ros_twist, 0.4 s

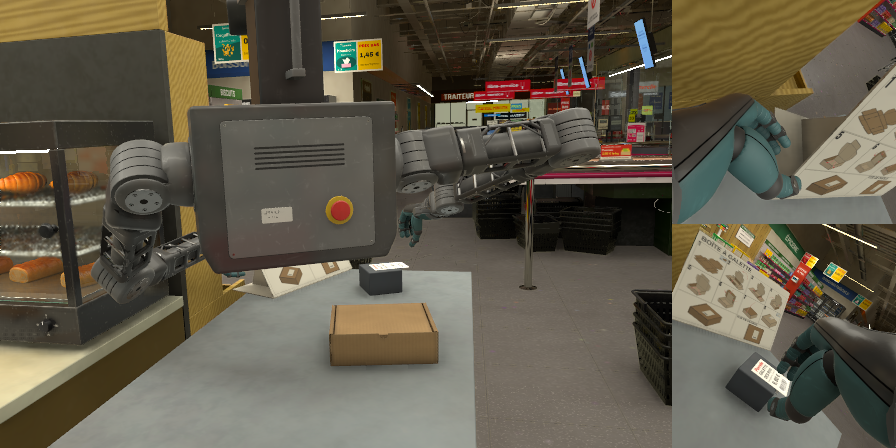R 461 -423 1028, 41 5 -91, 90 10 42, 31, tips 15 24 124, 21 70 125, 4 70 126, -12 71 122. L 715 2 945, 39 -84 -38, -70 -53 47, 37, tips 15 -21 125, 21 -73 125, 4 -73 126, -13 -74 122. Base. Camera -968 198 1344, 95 -27 -17, -28 -96 -4

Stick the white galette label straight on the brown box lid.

right_twist: {linear: {x: 0.000, y: 0.000, z: 0.000}, angular: {x: 0.00, y: 0.00, z: 0.00}}
right_gripper: {position: 0.031}
right_thumb: {thumb_x: 0.000, thumb_y: 0.000, thumb_z: 0.000}
right_index: {index_x: 0.000, index_y: 0.000, index_z: 0.000}
right_middle: {middle_x: 0.000, middle_y: 0.000, middle_z: 0.000}
right_ring: {ring_x: 0.000, ring_y: 0.000, ring_z: 0.000}
left_twist: {linear: {x: 0.064, y: -0.073, z: -0.056}, angular: {x: 0.00, y: 0.00, z: -0.02}}
left_gripper: {position: 0.025}
left_thumb: {thumb_x: 0.003, thumb_y: 0.000, thumb_z: 0.000}
left_index: {index_x: 0.000, index_y: 0.001, index_z: 0.000}
left_middle: {middle_x: 0.000, middle_y: -0.001, middle_z: -0.003}
left_ring: {ring_x: 0.000, ring_y: 0.000, ring_z: 0.000}
cmd_vel: {linear: {x: 0.001, y: 0.000}, angular: {z: 0.000}}
